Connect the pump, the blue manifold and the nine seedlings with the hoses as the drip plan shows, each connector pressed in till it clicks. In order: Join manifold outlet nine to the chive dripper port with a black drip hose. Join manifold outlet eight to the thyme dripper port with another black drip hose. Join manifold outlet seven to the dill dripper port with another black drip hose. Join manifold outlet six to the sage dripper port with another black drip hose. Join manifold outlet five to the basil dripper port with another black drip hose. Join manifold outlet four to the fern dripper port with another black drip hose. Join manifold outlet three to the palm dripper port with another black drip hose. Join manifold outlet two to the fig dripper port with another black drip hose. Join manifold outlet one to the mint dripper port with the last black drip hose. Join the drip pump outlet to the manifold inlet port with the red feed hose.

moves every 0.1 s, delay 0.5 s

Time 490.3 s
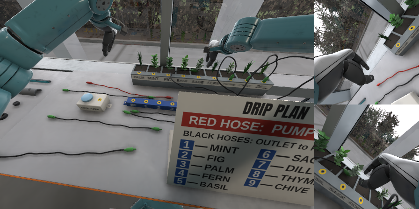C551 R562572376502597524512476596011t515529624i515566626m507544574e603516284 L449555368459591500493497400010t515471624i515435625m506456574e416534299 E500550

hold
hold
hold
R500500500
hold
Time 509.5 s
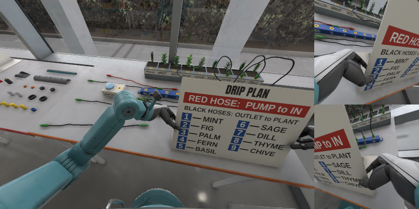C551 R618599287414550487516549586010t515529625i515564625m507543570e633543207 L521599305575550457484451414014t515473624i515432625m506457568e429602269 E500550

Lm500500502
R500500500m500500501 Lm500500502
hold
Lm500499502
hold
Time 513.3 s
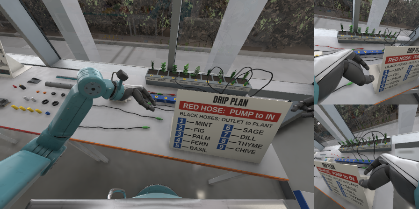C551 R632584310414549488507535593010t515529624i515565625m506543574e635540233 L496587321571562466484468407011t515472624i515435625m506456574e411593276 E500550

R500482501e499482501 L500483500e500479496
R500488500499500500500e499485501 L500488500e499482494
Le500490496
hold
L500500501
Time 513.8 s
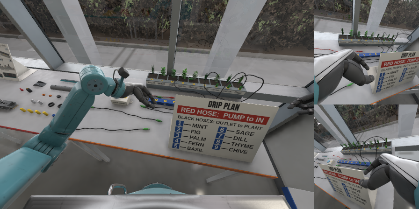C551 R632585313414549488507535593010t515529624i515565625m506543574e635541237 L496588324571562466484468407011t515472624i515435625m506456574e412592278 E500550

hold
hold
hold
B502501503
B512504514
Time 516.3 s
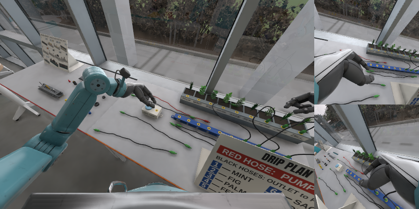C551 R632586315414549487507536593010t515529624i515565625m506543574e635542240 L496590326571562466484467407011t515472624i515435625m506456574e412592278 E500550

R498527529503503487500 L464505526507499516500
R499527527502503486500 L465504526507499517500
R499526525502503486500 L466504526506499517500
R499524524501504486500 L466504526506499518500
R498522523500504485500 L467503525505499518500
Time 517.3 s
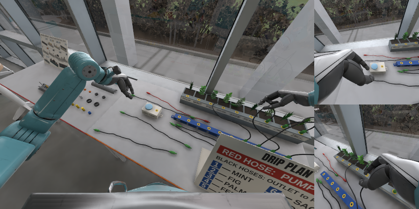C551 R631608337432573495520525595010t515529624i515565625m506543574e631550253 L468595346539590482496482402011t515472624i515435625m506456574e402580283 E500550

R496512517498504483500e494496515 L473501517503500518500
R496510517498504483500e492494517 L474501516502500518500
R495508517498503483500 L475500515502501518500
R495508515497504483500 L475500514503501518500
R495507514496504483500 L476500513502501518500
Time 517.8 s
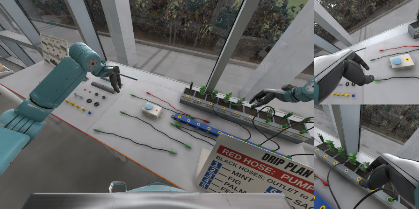C551 R631618349455589497533519592010t515529624i515565625m506543574e629551260 L451596358508599489501489401011t515472624i515435625m506456574e401572288 E500550

R494507514496504482500 L477500513502501518500
R495509515495504482500i499506501 L478501513501501518500
R495510515495504483500i499511503 L478501513501502518500
R495512514495504483500i498515504 L478501512501502518500
R496515513495504482500i497520505 L480503512501502517500
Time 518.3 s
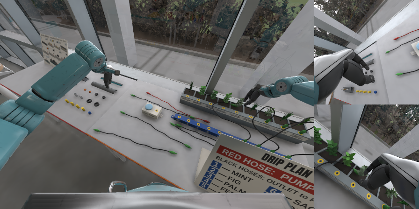C551 R630624357484599495544512589009t515529624i516562625m506543574e624550269 L435597367475597494503495400011t515472624i515435625m506456574e402567291 E500550

R497523512495503484500i496526506 L483506511501502516500
R500527509496503486500i496530507 L487508510502502515500
R502518504497502491500i497519503 L493505506502501509500
Ri500497500
R500499498500500499500i501489499 L499500498500500500500
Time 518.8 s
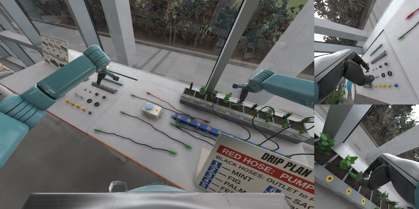C550 R628625365514598488552503585003t515529624i518549620m506543574e615551282 L422596374445583498501498400011t515472624i515435625m506456574e404564295 E500550

R500501500i502487498
Ri501493499
hold
hold
R500499499
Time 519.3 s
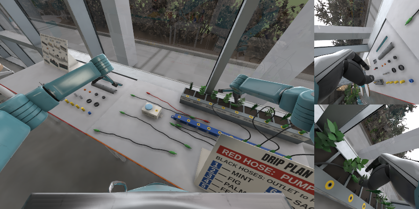C551 R627633368533593482555497583017t515529624i514578627m506543575e603557290 L415598377429571501499500400011t515472624i515435625m506456574e405564294 E500550

hold
hold
hold
R500507499
R500514499i499499499
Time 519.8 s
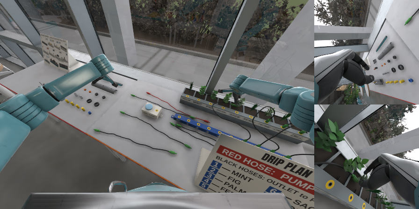C551 R627633368533593482555496583011t515528624i516565626m506543574e603557290 L415598377430571500499500400011t515472624i515435625m506456574e405564294 E500550

R500518499
R500517500
R501514499
R501511499
R501508499
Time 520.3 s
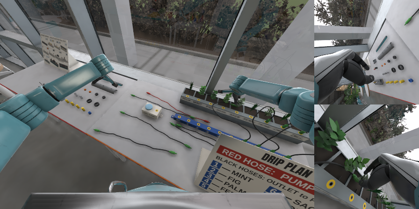C551 R627635368533593482555496583011t515528624i516565626m506543574e603558290 L415598377430571500499500400011t515472624i515435625m506456574e405564294 E500550

R501507499
R501507498
R501507498499499500500
hold
hold
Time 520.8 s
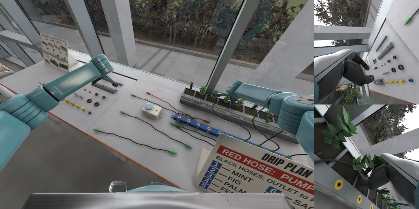C551 R627641368533593482555496583010t515529624i515564625m506543574e599563291 L415598377430571500499500400011t515472624i515435625m506456574e405565294 E500550

R501500497
R501495497
R501495498
hold
hold
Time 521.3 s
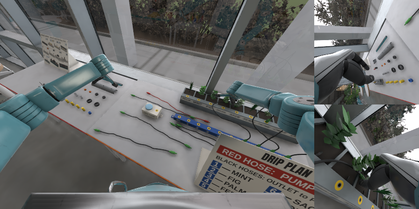C550 R627641369533593484555495583010t515529624i515564625m506543574e599563291 L415598377430571500499500400011t515472624i515435625m506456574e405565294 E500550

hold
R502500499500501499500
R501498499500501494500e496498505
R500497499499501488500
R500500500499502486500
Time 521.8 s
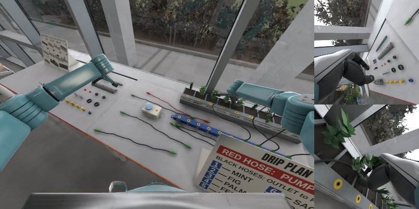C551 R627640368533593482555496584010t515529624i515564625m506544575e600562291 L415598377430571500499500400011t515472624i515435625m506456574e405564294 E500550

R499504500500502488500
R498507500500500493500
R500500500499499503500i500502501
Rt500506498i501495499m500500499
Rt501513497i502489497m500500497
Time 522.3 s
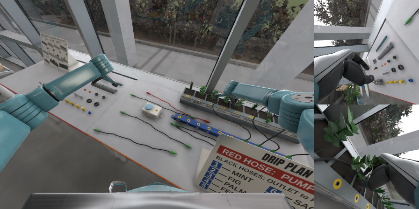C551 R627639368543588481555491583010t515529624i515564625m506543575e598561292 L415598376430571500499500400011t515472624i515435625m506456574e405564294 E500550

Rt501516495i502484495
Rm500500497
Rt501511496m500500497
Rt500506499i501496499m500500499
Rt500501500i500501500m500500501
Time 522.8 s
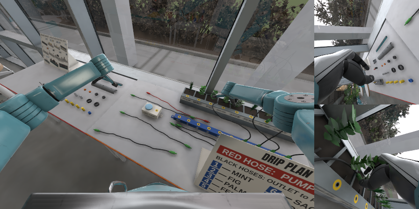C551 R627639368546587480556489582007t515531623i516563625m506543574e595563293 L415598376430571500499500400011t515472624i515435625m506456574e405564294 E500550

Rt500499500i500502500m500500502
Rt500498500i500503500
hold
Rt499499500
Rt499499500
Ri499501501
R498500500
R493497503
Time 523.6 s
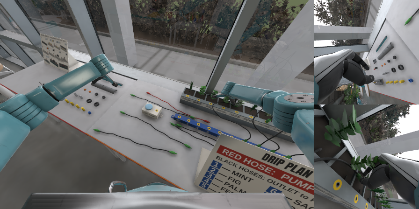C551 R627639368546587480556490582001t517535623i517558623m506544572e595563293 L415598376430571500499500400011t515472624i515435625m506456574e405564294 E500550

R491496504
R492497503
Ri500500499
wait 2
R499499500500498505500t500495502i499507502m500500502
R500499500499498511500t500500501i500503502
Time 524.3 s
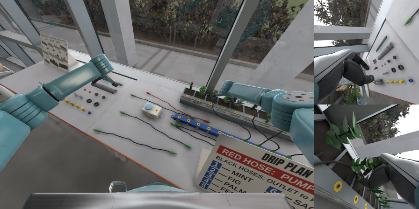C551 R625638369546586480556490582003t516534623i516560624m506544572e594563294 L415598376430571500499500400011t515472624i515435625m506456574e405564294 E500550

R502499500501498511500t500504499i500498500m500500498
R502500499504499508500t500498500i499500500m500500501
R501501500503499505500
Ri499503501
hold
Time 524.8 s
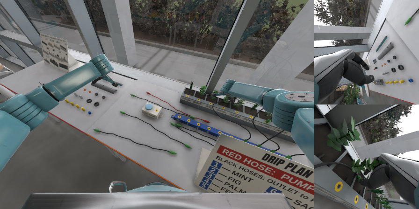C551 R625637369542589480555493583007t516531624i516564624m506544573e595562294 L415598376430571500499500400011t515472624i515435625m506456574e405564294 E500550

hold
hold
hold
R501500500
hold
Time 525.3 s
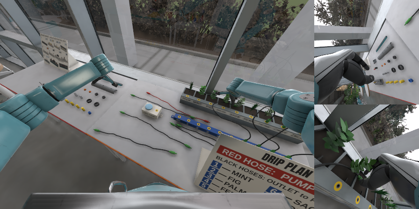C551 R625638369532593483555496584010t515529624i515565625m506543574e600560291 L415598376430571500499500400011t515472624i515435625m506456574e405564294 E500550

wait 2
R500501500
R500504500
R500506500
R500506500
R500505500
R499505500
R499505500
R499505500
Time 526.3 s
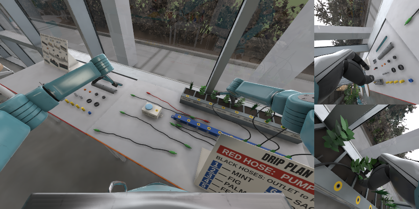C551 R625639369532593483555496584010t515529624i515565625m506543574e600561291 L415598376430571500499500400011t515472624i515435625m506456574e405564294 E500550

R500500500
hold
hold
hold
hold
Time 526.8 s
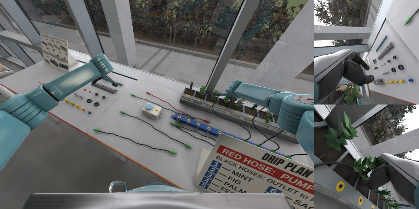C550 R625641369532593484555496584010t515529624i515565625m506543574e598563292 L415598377430571500499500400011t515472624i515435625m506456574e405564294 E500550

hold
R500486500
R499470500
R500456500
R498452498
R494461497500496502500
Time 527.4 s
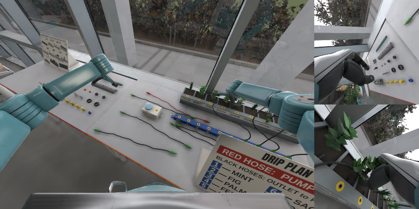C551 R625640369532593483555496584010t515529624i515565625m506543574e599562291 L415598376430571500499500400011t515472624i515435625m506456574e405564294 E500550

R489475495499490503500
R487487494499486504500e518486486
R486493494499484505500
R486497493498483505500
R485499493498482505500
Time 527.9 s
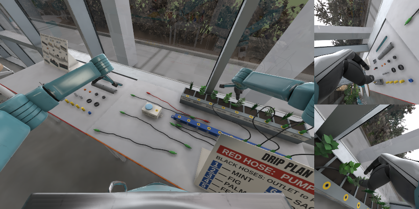C551 R624622369532593484554496584010t515529624i515565625m506543574e607553288 L415598377430571500499500400011t515472624i515435625m506456574e405564294 E500550

R484500493499483506500
R484501494499483506500
R485502495499483505500
R485503495499483505500
R485504495498483506500
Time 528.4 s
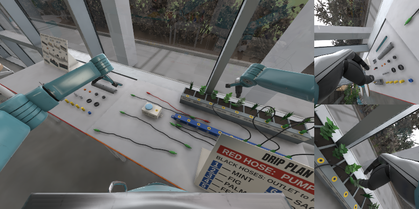C551 R617616366529595490529501596010t515529624i515565625m506543574e616547281 L415598376430571500499500400011t515472624i515435625m506456574e405564294 E500550

R485505496498482506500
R486506498499482505500
R487507499499483505500
R487508499498483505500
R487510499498483505500t500497500i500503500
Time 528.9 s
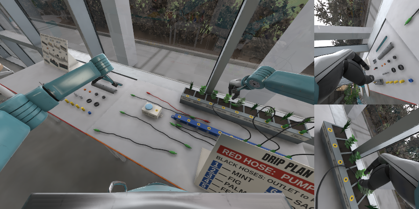C551 R608617363522598497497504600010t515529624i515565625m506543574e621546275 L415598376430571500499500400011t515472624i515435625m506456574e405564294 E500550

R488510501499483505500t500495500i500505500
R488511501499482505500
R488511501499482505500
R488511501499483505500e489512510
R488510502499483505500
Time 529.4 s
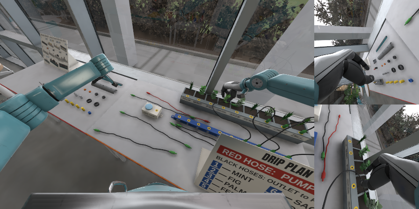C551 R601621362513599499465505594010t515529624i515565625m506543574e621548274 L415598376430571500499500400011t515472624i515435625m506456574e405564294 E500550

R489509502500484505500
R493507500500490503500
hold
hold
hold
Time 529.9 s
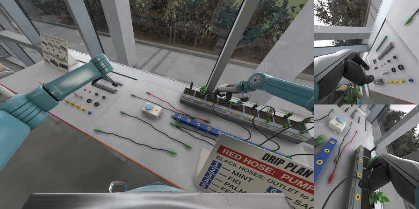C551 R594627363504600500438502578017t515524624i515570625m506544574e617554278 L415598376430571500499500400011t515472624i515435625m506456574e405564294 E500550

R499505499504495497500
R499510497509490494500
R499512496512488492500
R498512496512488492500
R498513496512488492500
R499513497511488492500
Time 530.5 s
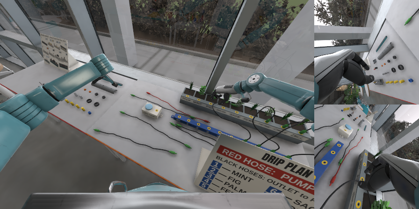C551 R591629363500600500429500570017t515524624i515570625m506544574e613558281 L415598376430571500499500400011t515472624i515435625m506456574e405564294 E500550

R500516497508491494500
R500520498505494496500
R499521499503497498500
R499518500
R500510500
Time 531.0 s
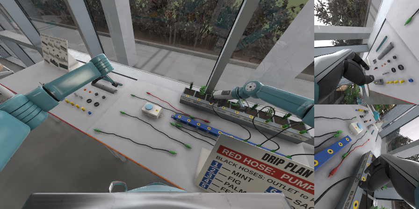C551 R591635362511597520416499554017t515524624i515570625m506544574e616561276 L415598376430571500499500400011t515472624i515435625m506456574e405564294 E500550

hold
hold
Rt500502500i500497500
Rt500504500i500495500
Ri500495500
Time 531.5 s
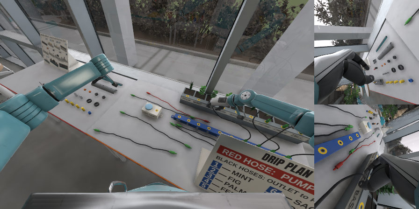C551 R591644362515594531411500545017t515524624i515570625m506544574e614567275 L415598376430571500499500400011t515472624i515435625m506456574e405564294 E500550

Rt500504500i500495500
Ri500495500
R500501500t500503500i501495500
Rt500503500i501494500
Rt500503500i501495500
Rt499503500i500495500
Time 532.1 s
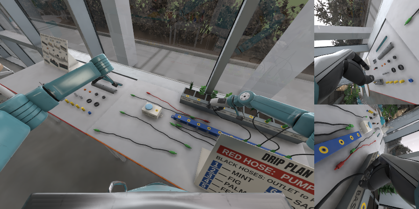C551 R591645362515594530411500545013t515527624i515566625m506544574e614568275 L415598376430571500499500400011t515472624i515435625m506456574e405564294 E500550

Rt499503500i500494500
Rt499504500i500494500
Rt500504500i501495499
Rt500504500
Rt500504500
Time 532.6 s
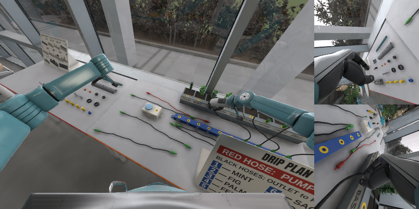C551 R591645362516594530411500545004t516532624i516559626m506544574e614568275 L415598376430571500499500400011t515472624i515435625m506456574e405564294 E500550

Rt500504500i500497499
Rt500504500i500497500
Rt500505500
Rt500502499i500499500
Rt501507498i501494498m500500499
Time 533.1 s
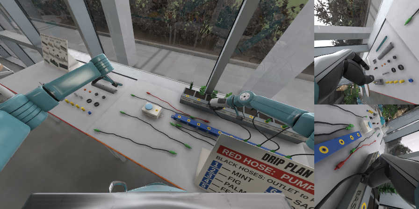C551 R591645362515594530411500545000t515537624i517551625m506544574e614568275 L415598376430571500499500400011t515472624i515435625m506456574e405564294 E500550

Rt502511496i502490496m500500497
R498499497500499500500t501512496i502488496
R494498491500497500500m500500497e506493496
R492498486500496500500m500500497
R491497485500496500500m500500497
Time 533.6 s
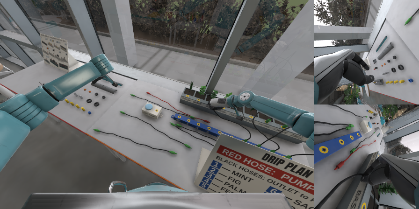C551 R591645362515594530411500545000t515539625i517552626m506544574e614568275 L415598376430571500499500400011t515472624i515435625m506456574e405564294 E500550

R491496485499495500500m500500497
R492494486499494501500m500500497
R493492486498493501500m500500497
R493491487496492501500m500500497
R494489488496491501500m500500497
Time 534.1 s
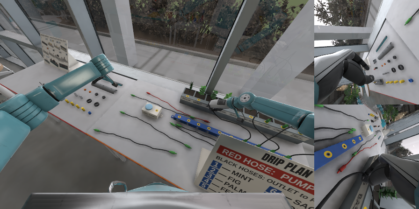C551 R588645358514594531409500542000t514541624i517550625m506544570e616566274 L415598377430571500499500400011t515472624i515435625m506456574e405564294 E500550

R495487489496491502500
R496486490496491502500m500501498
R497485491496490501500
R498485491496489500500
R499485492496489500500
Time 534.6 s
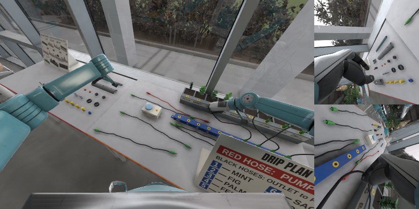C551 R584641350510595529405500530000t514541624i517550625m506544565e620563270 L415598377430571500499500400011t515472624i515435625m506456574e405564294 E500550

R499485492496490500500
R499484492496490500500
R499485492497489500500
R499485493497489500500
R499489495497492500500
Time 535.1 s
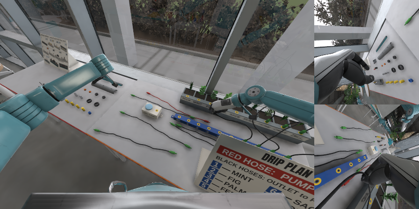C551 R582633345503597524401500512000t514541624i517550625m506545563e621561270 L415598377430571500499500400011t515472624i515435625m506456574e405564294 E500550

R499494498
hold
hold
hold
hold
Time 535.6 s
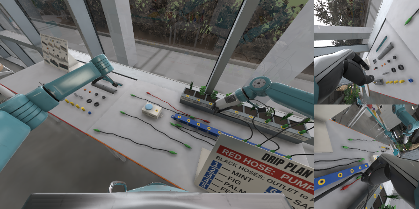C551 R581625340499598518400500493000t514541624i517550625m506545563e621558271 L415598377430571500499500400011t515472624i515435625m506456574e405564294 E500550

hold
R498495496500495500500
R496489492500490500500e501493502
R496487490500488500500
R496487490500488500500
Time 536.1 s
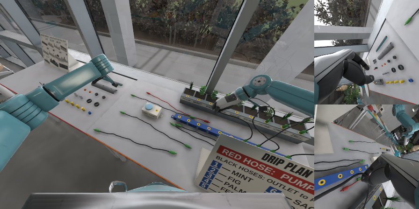C551 R581625340499598517400500491000t514541624i517550625m506545563e621557272 L415598377430571500499500400011t515472624i515435625m506456574e405564294 E500550

R497487491500488500500
R499486491500487500500
R502486491500485500500
R505486493499484500500
R508487494499483500500
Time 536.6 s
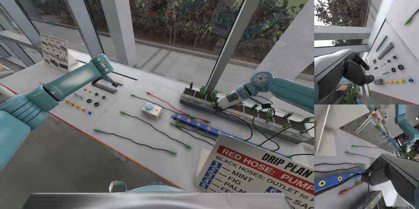C551 R580621337497598517402500478000t514541624i517550625m506545563e621555272 L415598377430571500499500400011t515472624i515435625m506456574e405564294 E500550

R510488494500483500500
R511489495500484500500
R510490496500486500500
R505494498499492500500
hold
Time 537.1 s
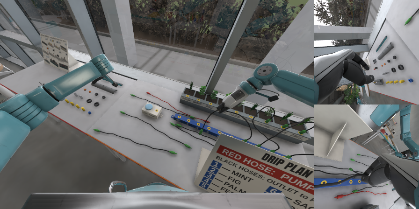C551 R580613332492598515412500453000t514541624i517550625m506545563e621553273 L415598377430571500499500400011t515472624i515435625m506456574e405564294 E500550

R500500500
hold
hold
hold
hold
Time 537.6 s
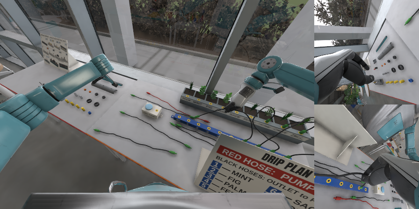C551 R584608330488598513424500434000t514541624i517550625m506545563e620551275 L415598377430571500499500400011t515472624i515435625m506456574e405564294 E500550

hold
hold
hold
hold
hold
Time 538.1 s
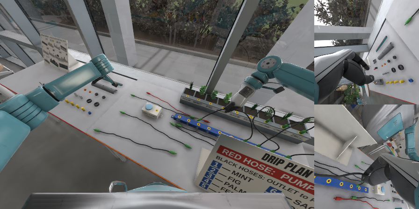C551 R585608330489599513424500435000t514541624i517550625m506545563e620551275 L415598377430571500499500400011t515472624i515435625m506456574e405564294 E500550

hold
hold
hold
hold
hold
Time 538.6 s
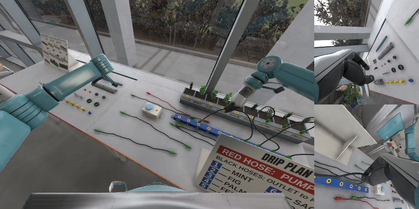C551 R585608330489599513424500435000t514541624i517550625m506545563e620551275 L415598377430571500499500400011t515472624i515435625m506456574e405564294 E500550

hold
hold
hold
R500485500 L506501499500501498500t500505500i500495500
R499472500e503487499 L513504497500501495500
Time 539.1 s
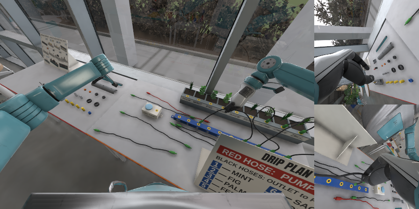C551 R585608330489599513424500435000t514541624i517550625m506545563e620551275 L415598377430571500499500400011t515472624i515435625m506456574e405564294 E500550

R498473501499499501500 L526508493500502493500
R497482502498499503500 L538512490500503491500
R497491502497499503500 L546514489500503490500
R497497502498500503500 L548515489499503489500
R497500502498500502500 L548514488499503489500
R497501502498500502500 L549514488499503488500e516510502
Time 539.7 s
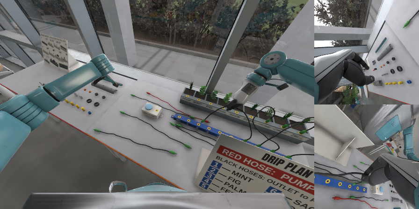C551 R584603330489598513424500435000t514541624i517550625m506545563e620549275 L418599376432573501498500400016t515475624i515432625m506456575e405565294 E500550

R497501502498499502500 L549514488499503487500
R498501502 L548514488499503487500
R498501502499500501500 L548513488499504486500
L548513488499504484500
R499501501 L548512489498504483500
